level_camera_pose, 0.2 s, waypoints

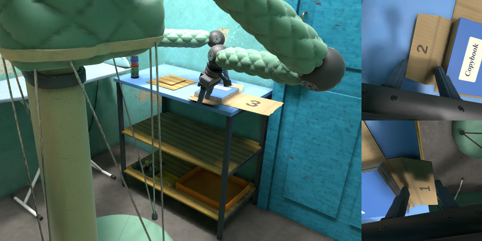R 109 502 1369, -23 95 23, -57 6 -82, 52. L 223 502 1619, 23 95 -23, -57 -6 -82, 55. Base. Camera 1215, 1 40 91, 100 -2 0
R527626592477595523443506418052 L556626655523595477443494418055 B500500500

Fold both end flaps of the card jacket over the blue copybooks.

R528622594477594524445508417050 L555623653523594476445492417054
